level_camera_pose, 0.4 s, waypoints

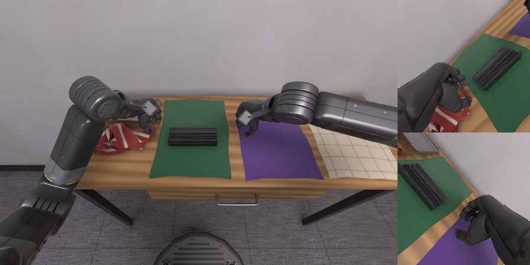R 150 444 361, 0 100 0, -33 0 94, 27, tips 15 25 124, 21 68 125, 4 68 125, -13 68 121, -28 71 109. L -142 431 359, 9 100 -2, -27 0 -96, 26, tips 15 -26 124, 21 -68 126, 4 -67 125, -13 -68 121, -28 -70 109. Base. Head 0 50. Camera 1377, 0 79 61, 100 0 0
R537611340500600500467500594027t500500500i500500500m500500500r500500500l500500500 L465608340509600498473500404026t500500500i500500500m500500500r500500500l500500500 B500500500 E500500

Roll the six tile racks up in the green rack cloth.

R538611340500600500467500594027t500501500i500499500r500499500 L465608340509600499475501403026i500501500r500501500 B497524499
